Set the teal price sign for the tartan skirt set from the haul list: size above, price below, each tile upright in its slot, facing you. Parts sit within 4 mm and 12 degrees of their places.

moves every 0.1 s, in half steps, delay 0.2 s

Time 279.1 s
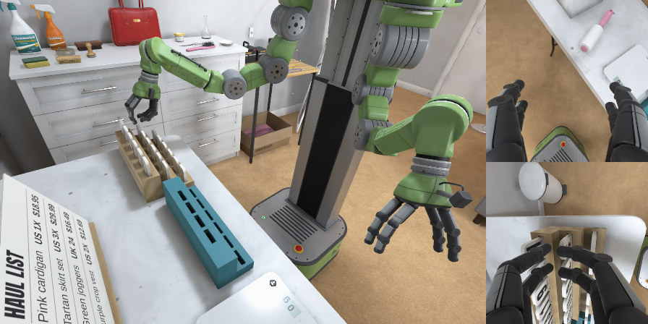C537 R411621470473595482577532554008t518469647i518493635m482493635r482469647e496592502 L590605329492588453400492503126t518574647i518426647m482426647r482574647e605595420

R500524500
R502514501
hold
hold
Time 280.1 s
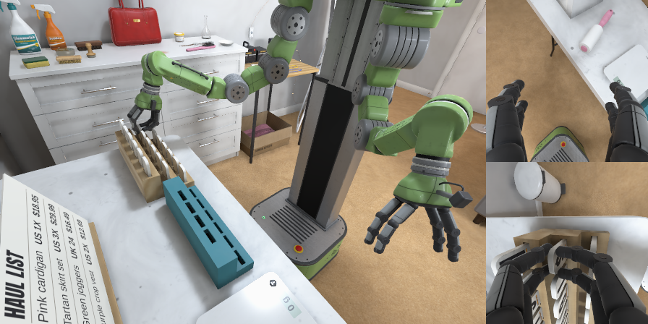C537 R411629470473595482577533554004t518472648i518492633m482492633r482472647e497595502 L590605329492588453400493503126t518574647i518426647m482426647r482574647e605595420

Rt500505500r500503500
Rt500506499i500499499m500499499r500504499
Ri500498498
Rm500498498
Ri500496498
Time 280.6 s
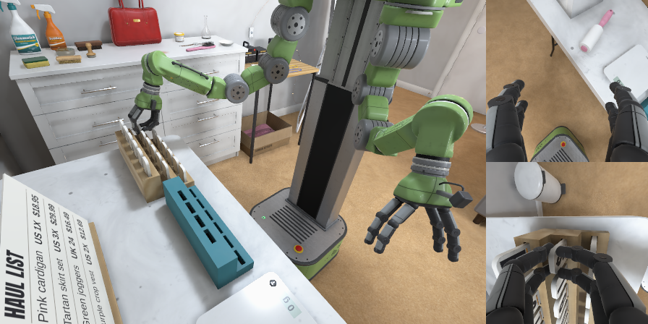C537 R411629470473595482577533554003t518474648i518493634m482493633r482473647e497595502 L590605329492588453400492503126t518574647i518426647m482426647r482574647e605595420

Rm500497498
hold
hold
R502488500
R500474500
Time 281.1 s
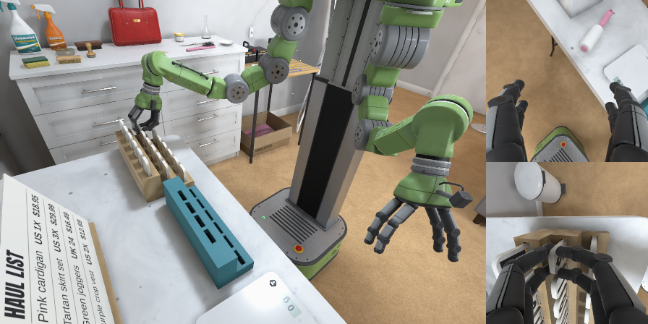C537 R411629470473595482577533554003t518474648i518493634m482492633r482473647e497595502 L590605329492588453400492503126t518574647i518426647m482426647r482574647e605595420

R500450502
R502430501
R505420497
R510426489
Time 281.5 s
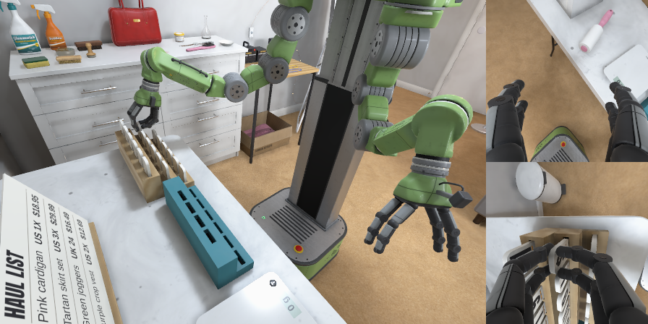C537 R410622470473594482577533554003t518474648i518493634m482492633r482473647e496591501 L590605329492588453400493503126t518574647i518426647m482426647r482574647e605595420

R522446474
R539466457
R556486436
R567496421
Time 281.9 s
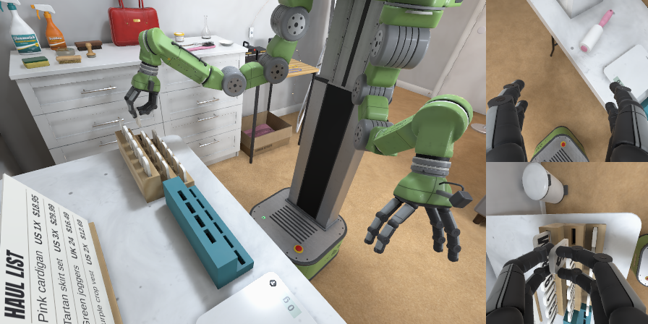C537 R415609465473594482577533554003t518474648i518493634m482492633r482473647e496587499 L590605329492588453400493503126t518574647i518426647m482426647r482574647e605595420

R573500413498500500500
R575500413
R575500413
R573500413498500500500
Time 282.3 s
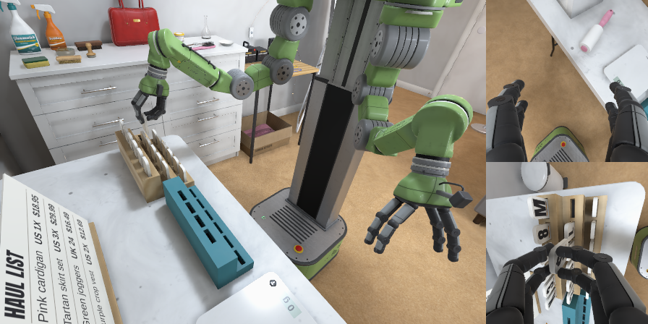C537 R427608450472594481577534554003t518474648i518493634m482492633r482473647e504588492 L590605329492588453400493503126t518574647i518426647m482426647r482574647e605595420

R573500413
R575500413
R575500413498500500500
R575502415
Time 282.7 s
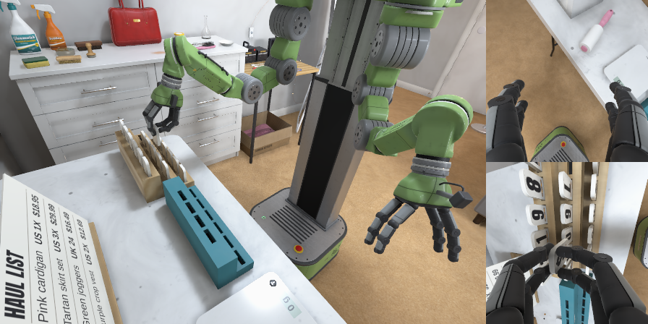C537 R444608429472594481577534553003t518474648i518493634m482492633r482473647e511589486 L590605329492588453400493503126t518574647i518426647m482426647r482574647e605595420

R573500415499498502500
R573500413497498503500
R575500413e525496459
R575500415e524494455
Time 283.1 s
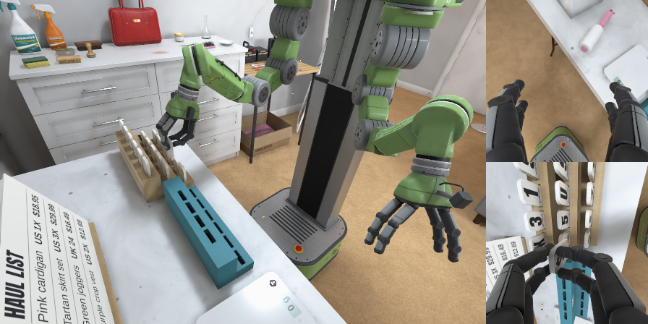C537 R459609411470593480576536553003t518474648i518493634m482492633r482473647e517588478 L590605329492588453400493503126t518574647i518426647m482426647r482574647e605595420

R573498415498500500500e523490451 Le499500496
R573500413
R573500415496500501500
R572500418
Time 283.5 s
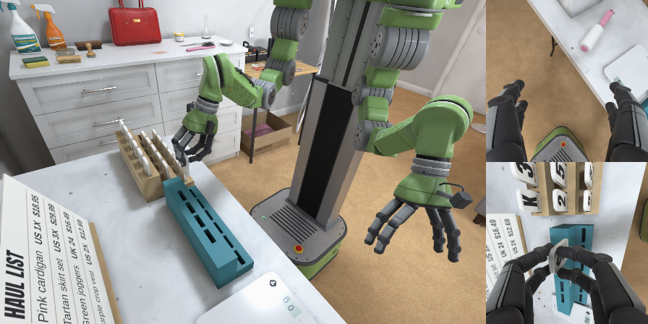C537 R474609393469593479576537553001t518475647i518492633m482492633r482474647e522586468 L590605329492588453400493503126t518574647i518426647m482426647r482574647e605595420

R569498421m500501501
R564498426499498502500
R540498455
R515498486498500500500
